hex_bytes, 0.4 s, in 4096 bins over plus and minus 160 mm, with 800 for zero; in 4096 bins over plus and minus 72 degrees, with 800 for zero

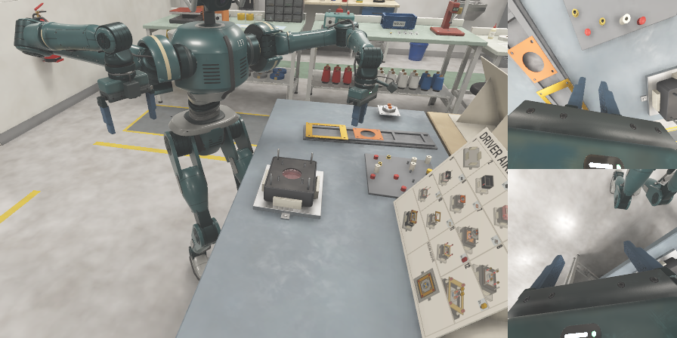R -318 369 775, 0 100 0, 68 0 74, 110. L 356 468 996, 1 100 -1, -71 -1 -70, 26. Base. Camera 604, 0 56 83, 100 -1 0

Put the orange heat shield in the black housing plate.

8008008008008008000007B25AC8CF7FB7FE9A5C3B800800800
